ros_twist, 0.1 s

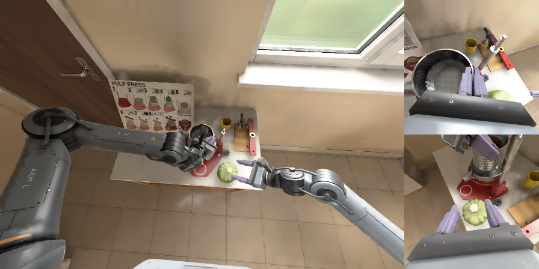R 343 -140 177, 26 70 -67, 94 -34 0, 60. L 469 -22 185, 64 -37 -68, -49 -87 1, 7. Base. Head 4 66. Camera 219 4 802, 41 3 -91, 7 -100 0

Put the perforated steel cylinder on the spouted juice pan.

right_twist: {linear: {x: 0.000, y: 0.000, z: 0.000}, angular: {x: 0.00, y: 0.00, z: 0.00}}
right_gripper: {position: 0.060}
left_twist: {linear: {x: 0.000, y: 0.000, z: 0.000}, angular: {x: 0.00, y: 0.00, z: 0.00}}
left_gripper: {position: 0.022}
cmd_vel: {linear: {x: 0.000, y: 0.000}, angular: {z: 0.00}}
head: {pan: 0.00, tilt: 0.00}
